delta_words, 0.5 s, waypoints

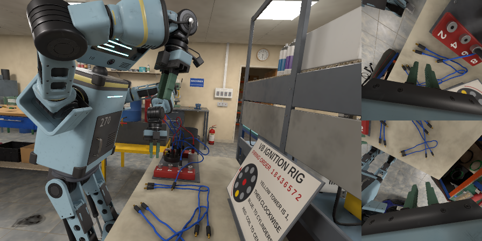R -48 13 517, -20 97 -16, 64 0 -77, 21. L -111 311 812, 3 95 -31, 96 6 29, 18. Base. Camera 455, 1 16 99, 100 -5 0

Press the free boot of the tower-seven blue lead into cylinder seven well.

R right 0 L right 113 down 65 near 7 tipnear 5 cw 33 tipright 4 B500500500
